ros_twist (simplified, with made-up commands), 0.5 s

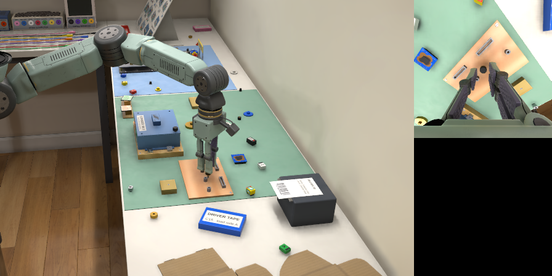R 799 -209 836, 0 0 -100, -71 -70 0, 24. Base. Camera 542 -1400 1578, 18 86 -48, 98 -19 2

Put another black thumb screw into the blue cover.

twist: {linear: {x: 0.000, y: 0.000, z: -0.033}, angular: {x: 0.00, y: 0.00, z: 0.00}}
gripper: {position: 0.024}
cmd_vel: {linear: {x: 0.000, y: 0.000}, angular: {z: 0.000}}
